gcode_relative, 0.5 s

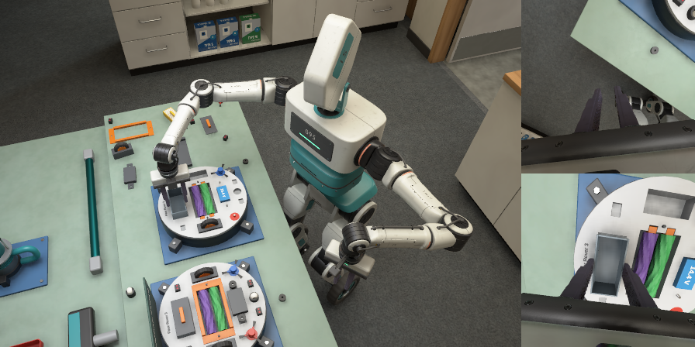R 571 -250 119, 0 0 -100, -92 40 0, 55. L 381 399 208, 0 0 -100, 32 -95 0, 25. Base. Camera 948 705 1440, -41 -50 -77, -77 64 -1

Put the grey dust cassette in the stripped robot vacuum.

T1 G91 G1 X-0.1 Y0.0 Z-22.7 A0.0 B0.0 C0.0 S49.1
